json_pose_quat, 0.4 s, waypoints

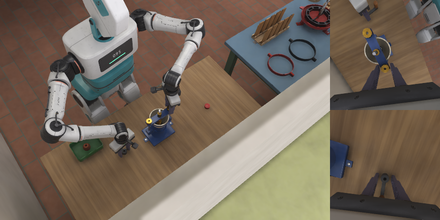R 404 -215 15, 0 0 -100, 3 -100 0, 46. L 450 67 201, 0 1 -100, -91 41 0, 39. Base. Camera 942 -532 1546, -32 37 -87, 70 71 4
{"right": {"position": [0.404, -0.215, 0.015], "rotation": [0.002, 1.000, 0.015, 0.001], "gripper": 0.046}, "left": {"position": [0.450, 0.067, 0.201], "rotation": [0.001, -0.541, 0.841, 0.003], "gripper": 0.039}, "base": [0.000, 0.000, 0.000]}

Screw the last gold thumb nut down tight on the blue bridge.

{"right": {"position": [0.404, -0.215, 0.016]}, "left": {"rotation": [-0.001, -0.868, 0.497, 0.003]}}
